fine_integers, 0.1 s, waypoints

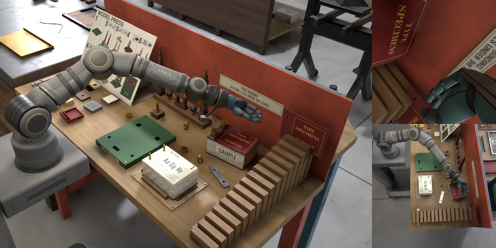R 618 -411 1056, 3 -98 -20, 96 9 -25, 10, tips 13 28 104, 18 50 105, 3 51 106. Base. Camera -235 -949 1765, 56 57 -60, 72 -69 3
61785,-41096,105574,11703,15764,-12533,950,1273,2831,10425,1764,5006,10517,320,5077,10552,0,0,0

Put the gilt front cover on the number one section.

66692,-45628,106112,12199,14473,-11001,941,1267,2811,10431,1762,5011,10516,313,5148,10582,0,-2,1
